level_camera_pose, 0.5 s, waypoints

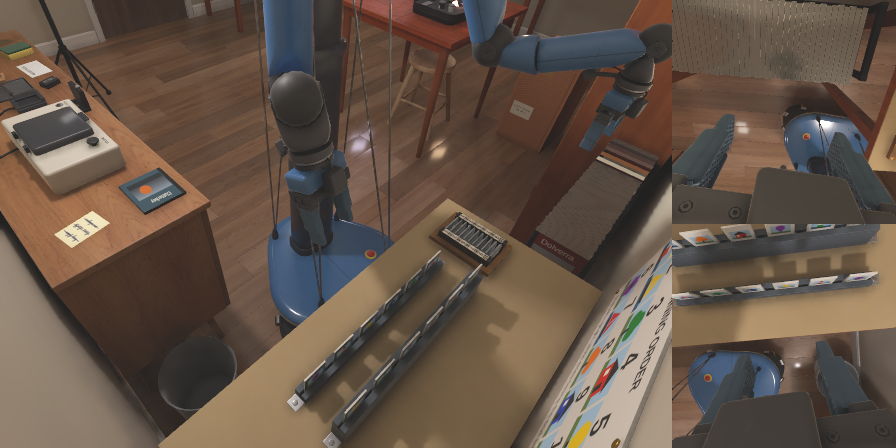R 20 510 470, 27 94 -21, -63 1 -77, 62. L 663 534 814, 0 100 0, -77 0 -64, 94. Base. Camera 739, 4 73 68, 100 -5 0
R505627367527594479437501423062 L666633454500600500423500436094 B500500500

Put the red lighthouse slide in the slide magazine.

R505627368527594478437500423062 L666634454500600500423500436094 B533464561
